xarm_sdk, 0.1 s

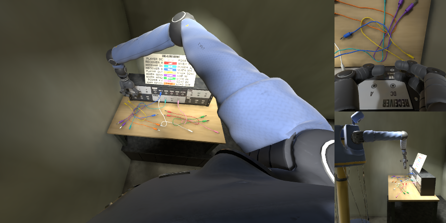R 886 54 162, 6 -4 -100, 49 87 0, 20, tips 0 -23 157, 15 19 159, -15 20 159. Head -19 53. Camera 129 -9 858, 57 -20 -80, -32 -95 1
arm.set_servo_cartesian([885.7, 54.0, 162.4, -179.9, 4.3, 150.9])
arm.set_gripper_position(112)
arm.move_thumb(0.0, -23.1, 157.3)
arm.move_index(15.2, 19.5, 158.8)
arm.move_middle(-15.2, 19.6, 159.0)
head.move(-18.9, 53.0)

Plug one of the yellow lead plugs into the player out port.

arm.set_servo_cartesian([909.6, 99.2, 162.5, -180.3, 5.8, 171.9])
arm.set_gripper_position(100)
arm.move_thumb(0.0, -22.1, 158.3)
arm.move_index(15.2, 21.5, 159.8)
arm.move_middle(-15.2, 20.6, 160.0)
head.move(-18.8, 52.9)
